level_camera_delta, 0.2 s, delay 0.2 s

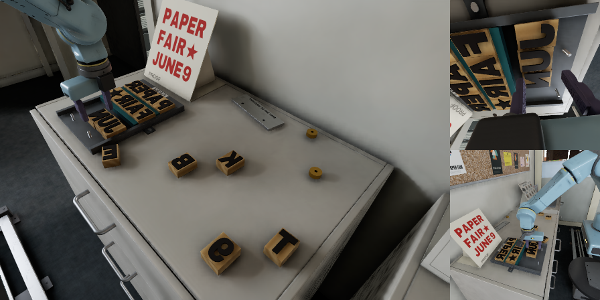R -285 379 577, 0 100 0, -63 0 -78, 55. Base. Camera 434, 2 67 74, 100 -2 0

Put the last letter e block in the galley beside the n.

R522494435500425500505 B500500500
